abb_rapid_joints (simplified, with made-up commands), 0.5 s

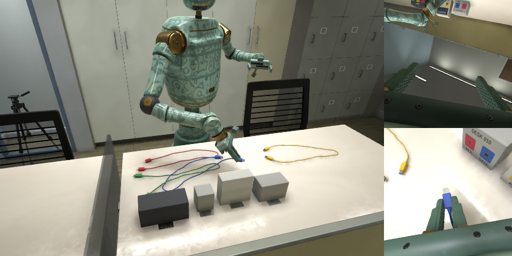R joints 9 42 -27 98 49 -52 20, 479 -287 70, 58 23 -78, 36 -93 0, 14. L joints -25 56 13 132 143 -43 116, 346 205 358, 44 -90 -7, 90 44 -4, 110. Torso joints 396. Base. Camera 822 -1080 685, -53 70 -48, 80 60 0
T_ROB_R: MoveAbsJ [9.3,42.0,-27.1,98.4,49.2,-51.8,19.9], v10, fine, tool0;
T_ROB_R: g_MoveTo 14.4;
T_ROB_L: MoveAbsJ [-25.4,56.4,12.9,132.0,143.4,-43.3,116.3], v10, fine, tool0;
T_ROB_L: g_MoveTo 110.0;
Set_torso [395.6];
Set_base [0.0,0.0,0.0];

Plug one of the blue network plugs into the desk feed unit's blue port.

T_ROB_R: MoveAbsJ [13.2,28.5,-20.7,95.4,31.9,-67.0,43.3], v150, fine, tool0;
T_ROB_R: g_MoveTo 0.3;
Set_base [0.0,0.1,0.0];
